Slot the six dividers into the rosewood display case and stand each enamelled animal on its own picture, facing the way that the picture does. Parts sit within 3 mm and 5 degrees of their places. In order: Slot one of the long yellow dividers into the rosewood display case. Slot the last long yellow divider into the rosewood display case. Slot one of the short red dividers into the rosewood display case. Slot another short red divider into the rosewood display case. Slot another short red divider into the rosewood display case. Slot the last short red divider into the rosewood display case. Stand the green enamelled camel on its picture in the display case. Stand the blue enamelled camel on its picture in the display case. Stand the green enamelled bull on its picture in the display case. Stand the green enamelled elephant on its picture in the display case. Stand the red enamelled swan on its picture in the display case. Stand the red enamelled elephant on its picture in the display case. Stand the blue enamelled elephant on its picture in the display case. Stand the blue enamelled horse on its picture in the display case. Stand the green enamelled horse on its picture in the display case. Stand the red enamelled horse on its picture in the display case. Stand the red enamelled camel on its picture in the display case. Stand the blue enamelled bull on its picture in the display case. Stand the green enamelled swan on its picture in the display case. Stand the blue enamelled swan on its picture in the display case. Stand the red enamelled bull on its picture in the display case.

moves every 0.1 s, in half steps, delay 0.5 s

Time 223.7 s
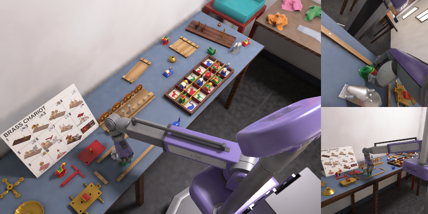C555 R473838402487598488566500424018t516530621i524564623m506562622r492530574l483531565e482783416

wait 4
R503484500
R503466500
R503446500502500501500
R503432500502500504500
R503416500504500508500
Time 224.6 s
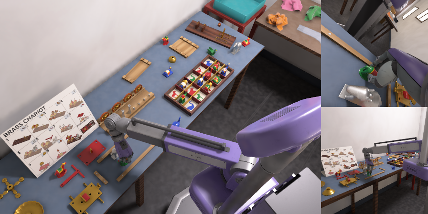C555 R473838402487598488566500424018t516529622i524563623m506562623r492530573l484529564e482783416

R506406502507502515500
R518390513507512518500
R534384532505526516500
R557410564496550505500
R577446591490570493500
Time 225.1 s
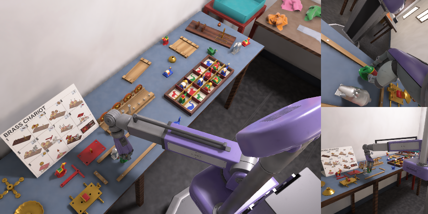C555 R473824402484598490565503424018t516529622i524563623m506562623r492530573l484529564e483770416

R589476609486582485500
R590492610485584484500
R593498610490584490500
R596500610495584496500
R597500608501582498500
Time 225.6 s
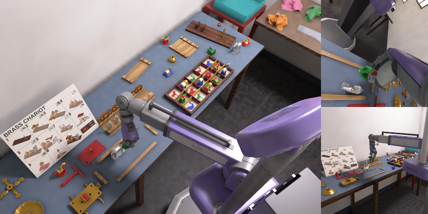C555 R483801414475597498538508408018t516529622i524563623m506562623r492530573l484529564e503750426

R599500609501582498500
R600500607501582498500
R598500606503580500500
R601500606503580500500
R601500606503580500500
